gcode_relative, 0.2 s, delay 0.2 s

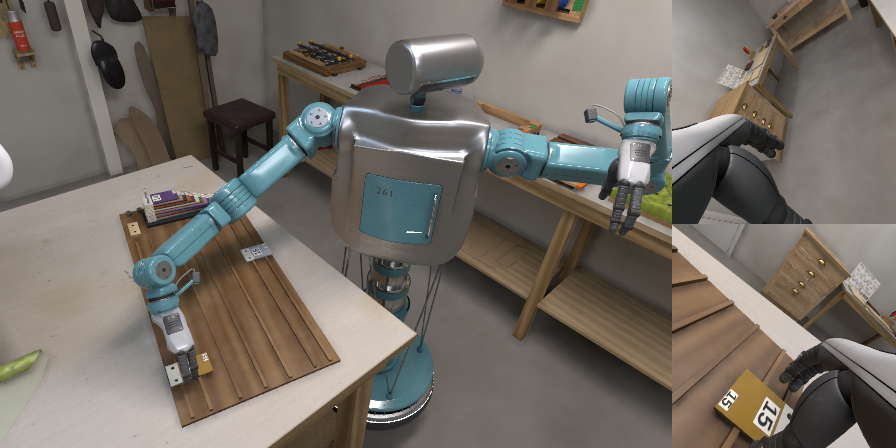R 594 -400 46, 0 0 -100, 74 67 0, 69, tips 15 4 124, 21 89 125, 3 88 125. L 315 411 450, 0 0 -100, -100 0 0, 96, tips 15 12 123, 21 -106 124, 4 -106 125. Base. Camera 1175 32 937, -79 -15 -59, -23 97 5

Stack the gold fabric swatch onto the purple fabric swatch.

T1 G91 G1 X-1.0 Y-0.6 Z-5.2 A0.0 B0.0 C0.0 S61.9
T1 M100 (thumb) -0.1 5.7 0.0
T1 M100 (index) 0.0 -5.8 0.0
T1 M100 (middle) 1.0 -5.7 0.0
